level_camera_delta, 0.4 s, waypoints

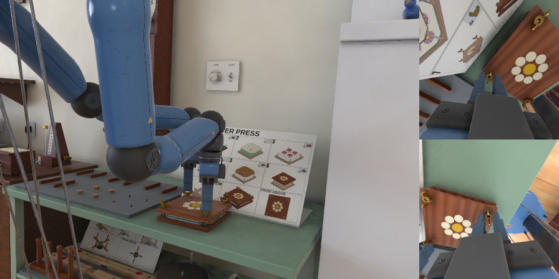R 6 291 916, 0 100 0, 3 0 -100, 20. L -57 290 1099, 0 100 0, 3 0 -100, 20. Base. Camera 1105, 1 12 99, 100 -5 0

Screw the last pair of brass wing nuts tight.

R500494501500411500500 L500495500500411500500 B500500500
